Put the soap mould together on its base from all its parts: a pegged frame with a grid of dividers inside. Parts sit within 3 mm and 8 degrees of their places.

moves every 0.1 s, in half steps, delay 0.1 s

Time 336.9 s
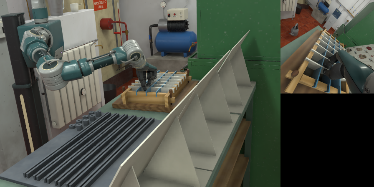C520 R502619603505600504545494589000t514538625i523551626m506553625r490543556l478542551e413585560

R499502503t502513496i500499500m500494497
Rt501504499m500498499
Rt500499500i500501500m500501500
Rt500498500
Rt500498500i500502500m500502500
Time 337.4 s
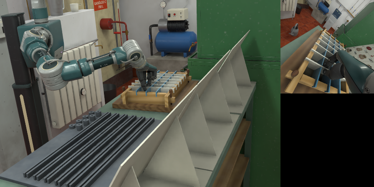C520 R502619603505600504545494589000t515537625i524552626m506553625r490543556l478542551e413585560

Rt500499500i500506502m500503500
Rt500496499i501511501m500506500r500499501l500499501
Rt501496499i501514500r500499502l500500503
Rt501498499i501511500r500498506l500499504
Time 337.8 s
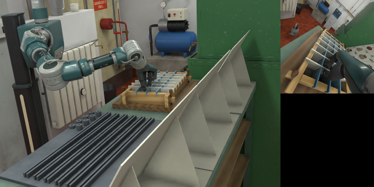C520 R502620603505600504545494589007t514534625i523555627m506557625r490543556l478542551e413585560

Rt501501500i500502499r500499504l501497504
Rm500501500l501498505
Rr500498503
R499494503r500498503
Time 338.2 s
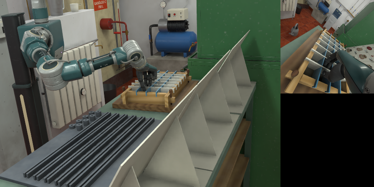C520 R502619603505600504545494589014t515532624i524562626m506560625r490541561l478539556e413585560

R499472503r500499503l501500502
R495444504
R486416509r500501501
R473404515t500497500i500503500m500503500r500501501e497462490
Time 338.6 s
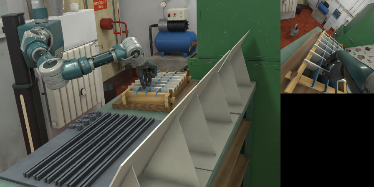C520 R502614603505600504545494589013t515533624i524561626m506560625r490539564l479539559e414583560

R453408525t500492500i500508500m500509500r500501501
R436424535t500492500i500508500
R434446536r500500501
R446462530500502500500
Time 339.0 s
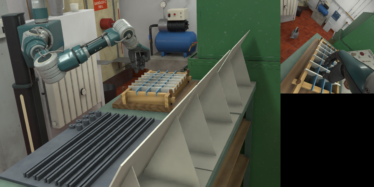C520 R493597607505600504545494589026t515527624i524567626m506568625r490540565l479539560e410576557

R470482518
hold
hold
hold
